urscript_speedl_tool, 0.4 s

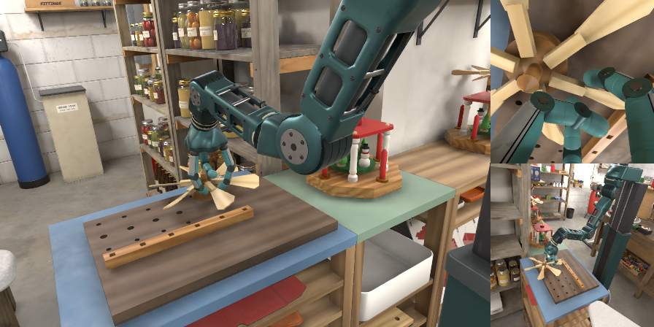R -103 347 760, 2 100 -1, 41 -2 -91, 33, tips 0 28 110, 20 12 153, -20 12 152. Base. Camera 1213, -2 36 93, 100 6 0

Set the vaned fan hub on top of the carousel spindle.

speedl(in_tool([0.002, -0.004, -0.117, 0.01, 0.00, 0.04]), a=5)
rq_move(155)
set_thumb([0.000, -0.143, 0.060])
set_index([0.049, 0.029, 0.000])
set_middle([-0.047, 0.027, 0.000])
set_base([0.000, 0.000, 0.000])
